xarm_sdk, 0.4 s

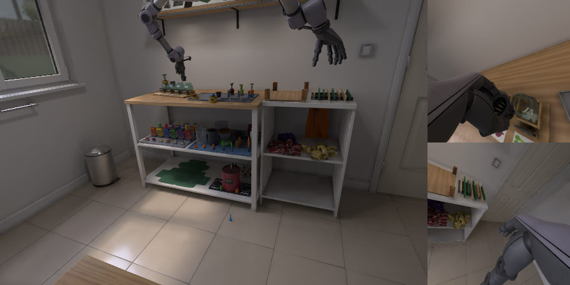R 354 -517 1130, 0 0 -100, 100 0 0, 96, tips 15 -12 123, 26 105 124, 5 106 125, -16 106 122, -40 102 103. L 114 623 1009, 0 0 -100, -32 -95 0, 30, tips 15 -21 124, 22 -69 125, 5 -64 125, -12 -42 56, -28 -39 51. Base. Camera -536 -1229 1206, 40 84 -37, 89 -45 -6
right.set_servo_cartesian([353.9, -516.9, 1130.2, -180.0, -0.1, 90.1])
right.set_gripper_position(850)
right.move_thumb(15.0, -12.1, 123.1)
right.move_index(25.9, 105.4, 124.4)
right.move_middle(5.0, 106.3, 125.3)
right.move_ring(-16.1, 106.2, 121.7)
right.move_little(-39.7, 102.0, 103.2)
left.set_servo_cartesian([114.4, 623.4, 1009.3, 179.8, -0.1, -18.6])
left.set_gripper_position(270)
left.move_thumb(15.2, -21.4, 124.3)
left.move_index(22.5, -69.4, 125.5)
left.move_middle(5.0, -64.3, 125.4)
left.move_ring(-11.7, -42.1, 56.4)
left.move_little(-27.6, -39.5, 50.7)
base.move(0.0, 0.0, 0.0)

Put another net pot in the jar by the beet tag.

right.set_servo_cartesian([354.0, -517.0, 1130.3, -180.0, 0.0, 90.0])
left.set_servo_cartesian([112.9, 700.2, 1009.4, 180.1, -0.2, -11.1])
left.set_gripper_position(139)
left.move_thumb(16.2, -30.4, 123.0)
left.move_index(22.5, -65.2, 124.8)
left.move_middle(5.0, -59.9, 124.0)
left.move_ring(-11.5, -41.7, 56.6)
left.move_little(-27.3, -39.1, 51.5)
